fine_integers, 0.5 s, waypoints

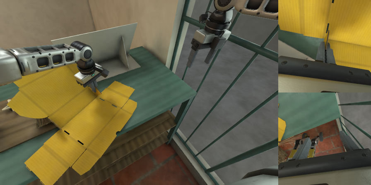R 475 -338 1040, -1 5 -100, 15 -99 -5, 80. L 567 114 884, 4 4 -100, -70 71 0, 2. Base. Head -12 49. Camera 116 -16 1328, 65 -14 -75, -21 -98 0
47470,-33782,104009,-30832,-2308,22,8020,56674,11387,88387,-11772,28619,330,217,0,0,0,-2078,8490

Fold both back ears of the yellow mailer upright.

47573,-33715,104040,-30835,-2368,32,8020,55804,10540,88154,-10982,26775,1354,0,-2,-3,-3,-2078,8487
